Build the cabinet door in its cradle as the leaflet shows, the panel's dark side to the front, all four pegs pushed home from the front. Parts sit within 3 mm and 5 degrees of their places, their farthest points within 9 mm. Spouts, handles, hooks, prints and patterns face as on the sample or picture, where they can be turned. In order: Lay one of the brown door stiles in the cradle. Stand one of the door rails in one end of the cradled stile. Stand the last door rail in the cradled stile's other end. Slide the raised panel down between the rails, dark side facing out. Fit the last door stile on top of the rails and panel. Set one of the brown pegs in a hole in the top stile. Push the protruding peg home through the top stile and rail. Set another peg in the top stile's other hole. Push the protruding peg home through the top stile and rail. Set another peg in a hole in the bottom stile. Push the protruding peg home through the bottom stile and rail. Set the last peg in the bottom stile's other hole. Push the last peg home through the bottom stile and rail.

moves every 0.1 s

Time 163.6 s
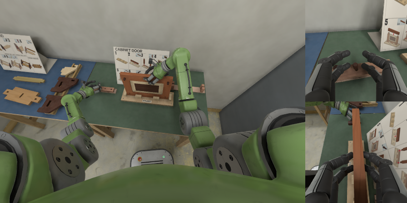C562 R494641367435576509513499599016t519489645i518521648m482521647r482489644e545618289 L392684387526545585596500471028t519522646i518478647m482478647r482522647e421625279 E495562

hold
Rt500522487m499465483r499530481
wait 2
Lt500491500i500508500m500510499r500490499
Lm500513496r500487496
Li500508499m500513495r500487495
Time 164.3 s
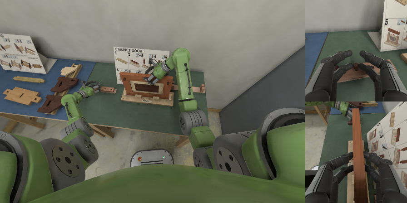C562 R494641367435576509513499599015t519489644i518521648m482521647r482489644e545618289 L392684387526545585596500471014t519514646i518484647m482486645r482513645e421625279 E495562

Li500504500m500513495r500487495
Lm500513494r500487494
Li500501500
hold
hold
hold
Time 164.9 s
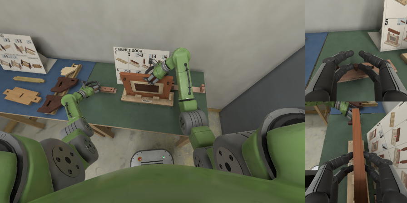C562 R494641367435576509513499599015t519489644i518521648m482521647r482489644e545618289 L392684387526545585596500471010t519513646i518487647m482488644r482512644e421625279 E495562

L501494500
L501488499
R501503498 L502485499501502502500
L504486498502503504500
R500503497499501500500 L506488497504505506500
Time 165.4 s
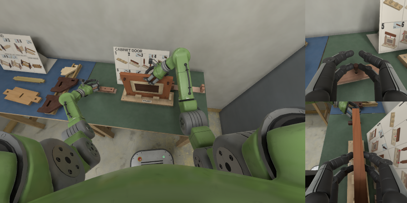C562 R494641367435576510514499599015t519489644i518521648m482521647r482489644e545618289 L393679386527545585595504468010t519513646i518487647m482488644r482512644e423626277 E495562

L509491496506507507500
L510493496508510510500
L512497494508511511500
L513499492509512512500
L514500491509512512500
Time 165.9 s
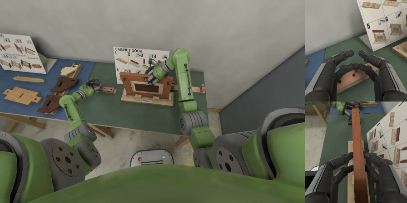C562 R493641367435576510514499599015t519489644i518521648m482521647r482489644e545618288 L399677384535538585584528453010t519513646i518487647m482488644r482512644e424628274 E495562

L514499491509512512500
L515499491509512512500
L515499490509512512500
Ri499464483m499465484 L515499488509513512500
L516499487509513512500
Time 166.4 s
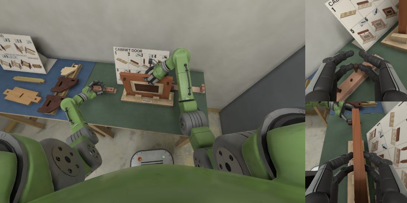C562 R493641367435576510514499599016t519489644i518521648m482521647r482489644e545618288 L407676378546534582563553443010t519513646i518487647m482488644r482512644e426630272 E495562

L516500487509512512500
L516500487509512512500
L517499486509513512500
L518500485508513512500
L518500484509513512500
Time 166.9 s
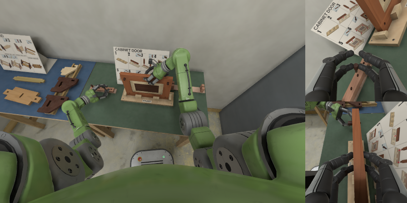C562 R493641367435576510514499599016t519489644i518521648m482521647r482489644e545618288 L416676371556533576535574442010t519513646i518487647m482488644r482512644e429633268 E495562

L518501484509513512500
L518501484509512512500
L519501484508512512500
L520501483508513511500
L520502483508513511500
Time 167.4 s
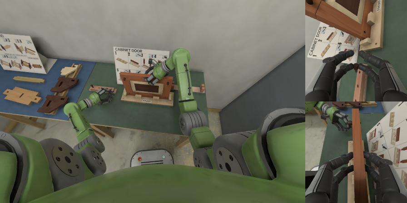C562 R493641367435576510514499599016t519489644i518521648m482521647r482489644e545618288 L426677362565535567505587450010t519513646i518487647m482488644r482512644e433635264 E495562

L520503484509513512500
L521504484509513512500
L521504484509513512500
L521505485508513512500
L522506485508513512500
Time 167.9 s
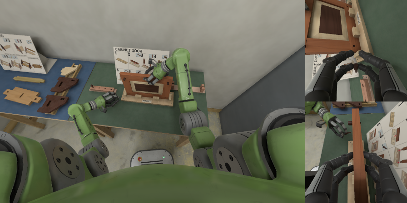C562 R493641367435576510514499599016t519489644i518521648m482521647r482489644e545618288 L437680354571541557474591467010t519513646i518487647m482488644r482512644e438637259 E495562

L522507487508512512500
L523508488508512511500
L523509490509513512500
L523510491509513512500
L522511493508512512500
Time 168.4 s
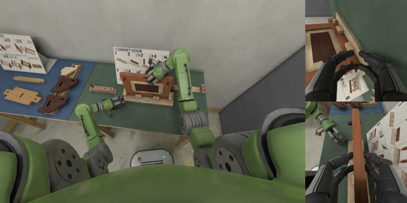C562 R493641367435576510514499599016t519489644i518521648m482521647r482489644e545618289 L448685349573548549451586488010t519513646i518487647m482488644r482512644e443639255 E495562

L521511496507512511500
L519510500506510510500
L516508503506508508500
L511505504504505505500
L507503504502503503500
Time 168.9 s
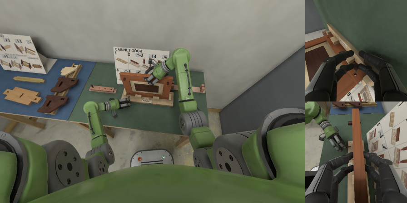C562 R493641367435576510514499599016t519489644i518521648m482521647r482489644e545618289 L457690349572555542437577507010t519513646i518487647m482488644r482512644e445639255 E495562

L504501503
L501500503
hold
hold
Rr500530480
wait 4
L500500499
hold
hold
hold
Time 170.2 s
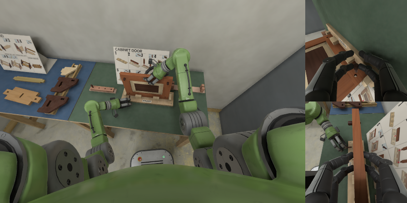C562 R493641367435575510515499599016t519489644i518521648m482521647r482489643e545618288 L457691350572556541437577507010t519513646i518487647m482488644r482512644e445639257 E495562

L498497504500503501500
L496495508500505501500
L496496509
L499499506
L501499505
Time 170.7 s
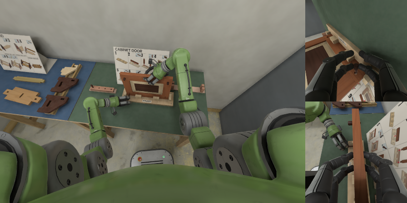C562 R493641367435575510515499599015t519489644i518521648m482521647r482489643e545618288 L456690353573556538436577510010t519513646i518487647m482488644r482512644e443638261 E495562

L502499506
L502499507
L502499508
hold
Rt500523486 L500499502
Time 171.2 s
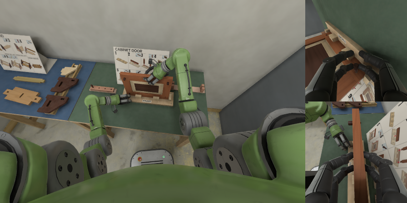C562 R493641367435576510515499599016t519489644i518521648m482521647r482489643e545618288 L457690357573556538436576510010t519513646i518487647m482488644r482512644e442637265 E495562

hold
hold
Lm500493500r500507500
Lm500494499r500506499
hold
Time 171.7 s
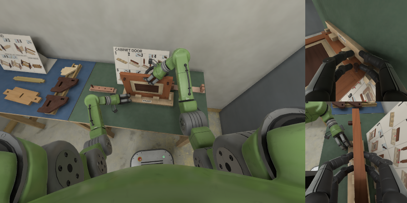C562 R493641367435576510515499599015t519490644i518521648m482521647r482489643e545618288 L457689357573556538436576510010t519513646i518487647m482484643r482516644e442637265 E495562

Lm500495500r500505500
Lm500498502r500502502
Lm500501502r500499502
Lm500503502r500498502
Lm500502502r500499502
hold
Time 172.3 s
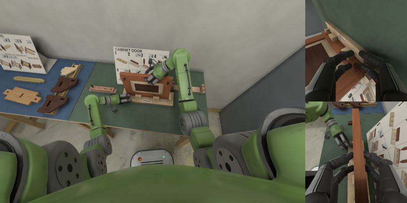C562 R493641367435576510515499599015t519490644i518521648m482521647r482489643e545618288 L457689357573556538436576510010t519513646i518487647m482482646r482518646e442637265 E495562

Lm500500501r500500501
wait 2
L500500493
L499500486
L498499484
L498498488499501500500
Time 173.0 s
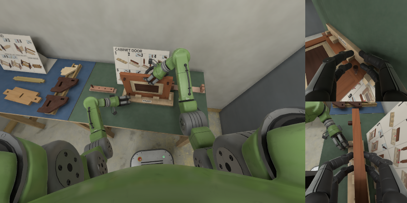C562 R493641367435576510515499599015t519490644i518521648m482521648r482489643e545618288 L456689353573556538436576510010t519513646i518487647m482482647r482518647e443638261 E495562

L498498494497501501500
L498499499497501501500
L499499501498501500500
hold
L501499500
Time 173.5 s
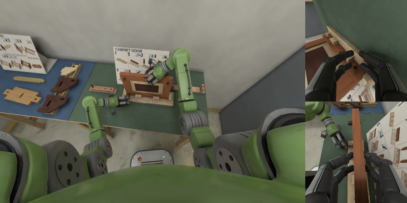C562 R493641367435576510515499599015t519490644i518521648m482521648r482489643e545618288 L455689352573558535436576508010t519513646i518487647m482482647r482518647e442637262 E495562

hold
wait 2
Lt500496500i500505500m500505500r500495500
hold
Lt500496500i500505500m500505500r500494500
Lt500496500i500505500m500505500r500494500
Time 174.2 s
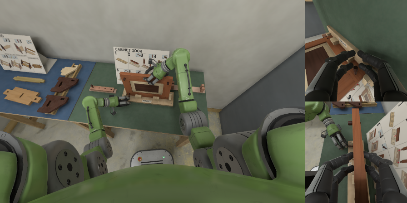C562 R493641367435576510515499599015t519490644i518521648m482521648r482489643e545618288 L455689352573558535436576508002t519509646i518491647m482486647r482514647e443637262 E495562

Lt500496500i500505500m500505500r500494500
Lt500496500m500505500r500494500
Lm500505500r500494500
Lm500505500
Lt500495498i500508497m500505498r500494498
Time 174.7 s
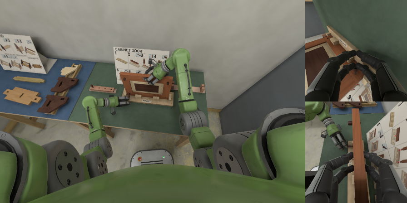C562 R493641367435576510515499599015t519490644i518521648m482521648r482489643e545618288 L455689352573558535436576508000t519506647i518494648m482493646r482506647e443637262 E495562

Lm500505497r500494497
Lt500495498m500505497
hold
L501499500
L501499502t500495498
L501499504i500507497
R501503499 L501500505
L501499505t500496498i500506497r500496498
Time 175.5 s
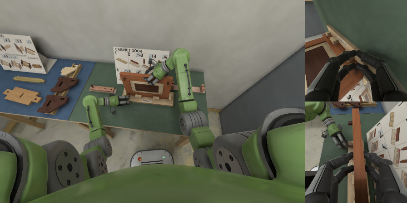C562 R493641367435576510515499599015t519490644i518521648m482521648r482489643e545618289 L456689353574558535436576508000t519506647i518494648m482493646r482505646e442637263 E495562

L501498506
L501498508
R501504500 L501498509m500504498
L501497510
L502497510t500497498
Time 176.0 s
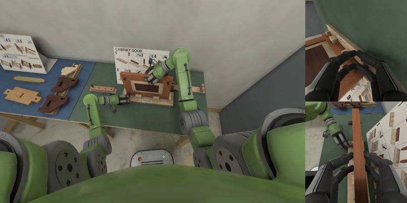C562 R494641368435575510515499599015t519490644i518521648m482521648r482489643e545618290 L456689356574558535436576508000t519506647i518494647m482493646r482506646e441636266 E495562

L502497510
L501498510i500505497
L501498510
L502497510r500496498
L502497510
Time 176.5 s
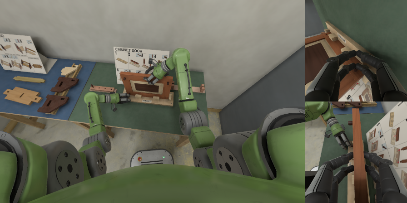C562 R494641368435576510515499599015t519490644i518521648m482521647r482489643e545618289 L456689359574558535436576508000t519506646i518494647m482493646r482506646e441636269 E495562

R501504500 L502497510
L502497510t500497498
L501497510
L501497510
L501496512t500498499m500504499
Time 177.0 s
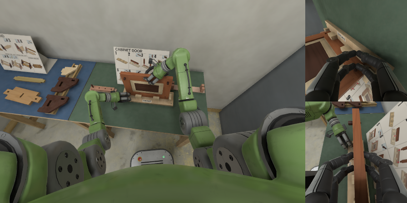C562 R494641369435576510515499599015t519490644i518521648m482521648r482489643e545618290 L457689361574558534436576508000t519507646i518494646m482493646r482506646e440635272 E495562

L501496512
L501496512
hold
hold
L501496508m500504499r500497499
R501504500 L500496503t500503500i500498500m500498500r500503500
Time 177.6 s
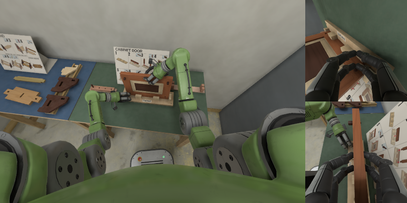C562 R494641369435576511515499599015t519490644i518521648m482521648r482489643e545618290 L457689361574558535436576508000t519507646i518494646m482493646r482506646e440635272 E495562

R501503499 L500497497501499500500t500513501i500487501m500489501r500511501
R501503498 L499498490t500517500i500481501m500484501r500516501
L497500484500499499500r500515501
L495499482499497497500t500506500i500491500r500509500
L492497485497495496500t500501500i500498499r500503500
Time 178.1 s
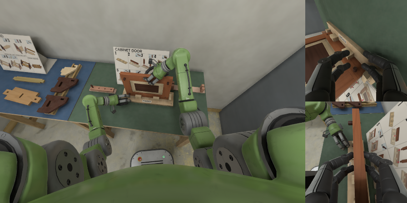C562 R493641367435576510515499599015t519490644i518521648m482521648r482489643e545618288 L455689355574557537437578506031t519524646i518476647m482478647r482522647e442637264 E495562

L489495491496493494500
L485494498494491492500t500499500i500501500
L483493502493489490500m500501500
L481492505493487489500t500499500
L480493506493486489500r500499500
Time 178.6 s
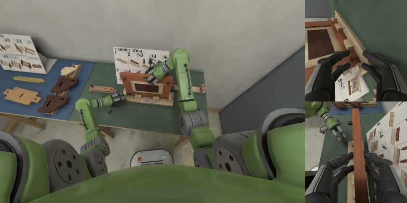C562 R493641367435576510515499599015t519490644i518521648m482521648r482489643e545618288 L446685355574549546453587484030t519523646i518477647m482478647r482523647e440637263 E495562

L480492507493486489500t500499500i500501500
L479492507493487489500
L478493508493487489500
L478494509493487489500
L478494510493487489500
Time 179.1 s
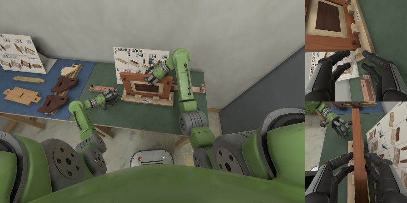C562 R494641367435576510515499599015t519490644i518521648m482521648r482489643e545618288 L434681360571540558478591464028t519522646i518478647m482478647r482522647e435635264 E495562

L478494510492486489500
L478494510492486489500
L478494510493486489500
L478495511493487490500
L478496511493487489500
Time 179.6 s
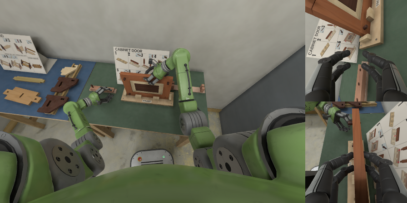C562 R494641367435576510515499599015t519490644i518521648m482521648r482489643e545618288 L423679365564536568504587450028t519522646i518478647m482478647r482522647e431633267 E495562

L477496511493486489500
L478497510493486489500
L479496510493487489500
L480497510493487489500
L480497510494486489500
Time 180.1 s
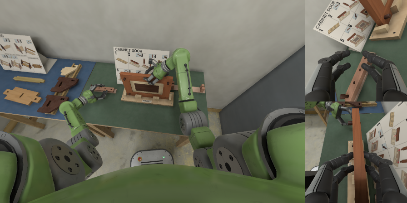C562 R494641367435576510515499599015t519490644i518521648m482521648r482489643e545618288 L409677372552532579538574445028t519522646i518478647m482478647r482522647e427631269 E495562

L481497510494486489500
L481497509493487488500
L481497509493487488500
L482498509493487489500
L483499508493487489500
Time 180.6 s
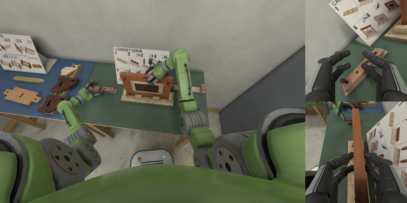C562 R494641367435576510515499599015t519490644i518521648m482521648r482489643e545618288 L398676378539533586565556449028t519522646i518478647m482478647r482522647e424630271 E495562

L483498508493486488500
L483498507493486488500
L484498507494487488500
L485499506494487489500
L486498506493487489500
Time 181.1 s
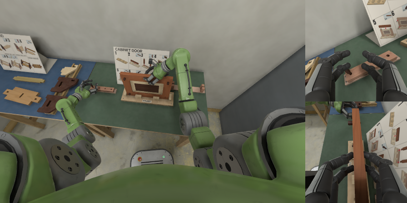C562 R494641367435576510515499599015t519490644i518521648m482521648r482489643e545618288 L389676382525536590586533462028t519522646i518478647m482478647r482522647e423628272 E495562

Rt499522487i500464484m500466485r500531480 L487498505493487488500
L487499504493487488500
L488500504494488488500
L489501504494489489500
L490502505494490490500
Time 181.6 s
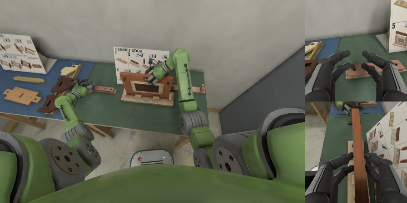C562 R494641367435576510515499599015t518490644i518521648m482521648r482490643e545618288 L381677384515542589598509480028t519522646i518478647m482478647r482522647e422626274 E495562

L493505505495491492500
L495508505497493494500
L498511505498496497500
L499511505499498499500
L501510504
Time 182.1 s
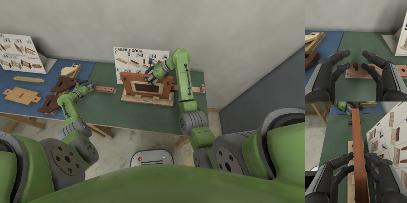C562 R494641367435576510515499599015t518490644i518521648m482521648r482490643e545618288 L379681387510545589599500488028t519522646i518478647m482478647r482522647e420624278 E495562

L502507503
L501504502
L501502500
hold
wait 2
L502499499
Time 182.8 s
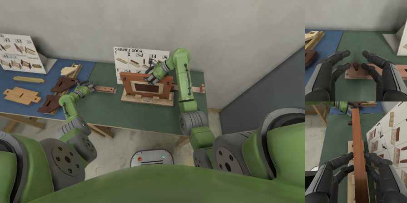C562 R494641367435576510515499599015t518490644i518521648m482521648r482490643e545618288 L379684388510545589599500488028t519522646i518478647m482478647r482522647e419623280 E495562

hold
L502498499
hold
hold
hold
L500499501
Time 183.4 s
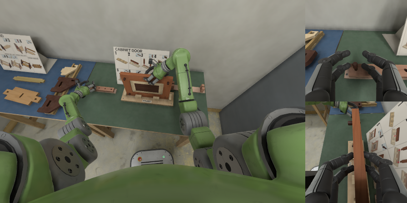C562 R494641367435576510515499599015t518490644i518521648m482521648r482490643e545618288 L379684388510545589599500488028t519522646i518478647m482478647r482522647e419624279 E495562

L500499502
hold
L501500500
L500499500500501500500
hold
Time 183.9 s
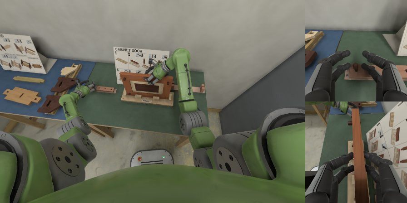C562 R494641367435576510515499599015t518490644i518521648m482521648r482490643e545618288 L379684389511545588599500488028t519522646i518478647m482478647r482522647e418623281 E495562

L501498499500500500500
hold
L501499499
hold
Lt500492500i500508500m500507500r500492500
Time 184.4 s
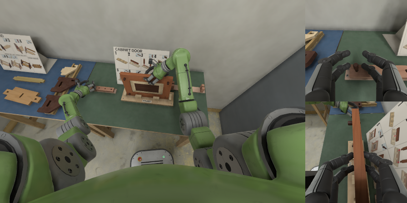C562 R494641367435576510515499599015t518490644i518521648m482521648r482490643e545618288 L379684389511545588599500488028t519522646i518478647m482478647r482522647e418623281 E495562

Lt500491500m500513496r500487496
Li500508499m500513495r500487495
Li500504500m500513495r500487495
Li500502500m500513494r500487494
hold
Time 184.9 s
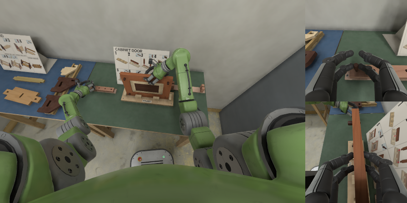C562 R494641367435576510515499599015t518490644i518521648m482521648r482490643e545618288 L379684389511545588599500488011t519513646i518486647m482487644r482513644e418623281 E495562

hold
hold
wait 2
L501493499
R501503497 L502488499
R501503497499500500500 L504485497501501502500
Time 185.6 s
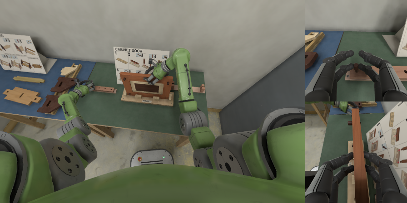C562 R494641367435576510515499599015t518490644i518521648m482521648r482490643e545618288 L379682389511545588599500488010t519513646i518487647m482488644r482513644e419623280 E495562

R501503497 L506485495503503504500
L509485491505505506500
R500503497499501499500t500522487i499463483 L512485488506507508500
L517489484507508510500
R501503497499500500500 L519491482508510512500
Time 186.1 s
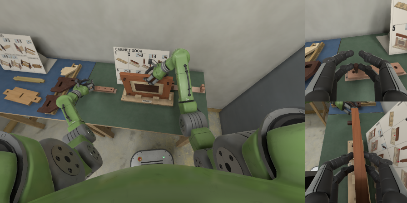C562 R493641367436576512516498599015t518490644i518521648m482522648r482490643e545618287 L384675384514540591597514479010t519513646i518487647m482488644r482513644e425628272 E495562

L522493481509511513500
L523494481509511513500
L525495480509512513500
L526494480508512513500
L528494480508512513500
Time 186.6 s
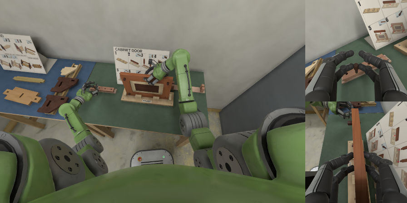C562 R493641367436576512516498599015t519490644i518521648m482522648r482490643e545619287 L395672375523531592586538466010t519513646i518487647m482488644r482513644e433634262 E495562

L530494480508513513500
L531495481507513513500
L532496481507513512500
L534496481507514512500
L535496481507514512500
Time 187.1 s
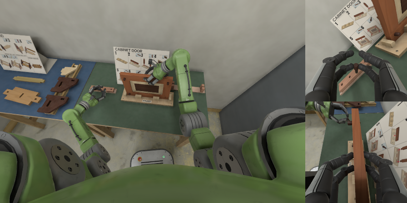C562 R493641367436576512516498599015t519490644i518521648m482522648r482490643e545619287 L414669364538527588562564454010t519513646i518487647m482488644r482513644e442637253 E495562

L536497481507514512500
Ri499463483m499465484r499530481 L538498481507514512500
L540499482507514512500
L541500483507514511500
L542500484506514511500
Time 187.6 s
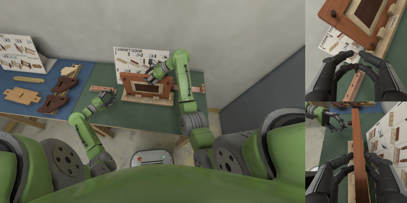C562 R493641367436576512516498599015t519490644i518521648m482522648r482490643e545619288 L434668354553527580533581451010t519513646i518487647m482488644r482513644e449638246 E495562

L542501484506514512500
L543502484507514512500
L545503485507514511500
L546504486507514511500
L546506487507514511500
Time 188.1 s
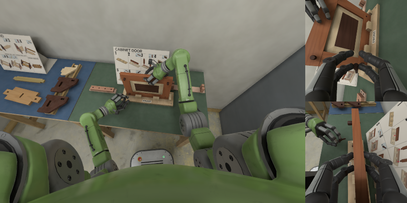C562 R493641367436576512516498599015t519490644i518521648m482522648r482490643e545619288 L458670347566531569503590457010t519513646i518487647m482488644r482513644e455638237 E495562

L547507488507514511500
L548508489507514512500
L548510490507514512500
L548511491508513512500
L549512492508513512500
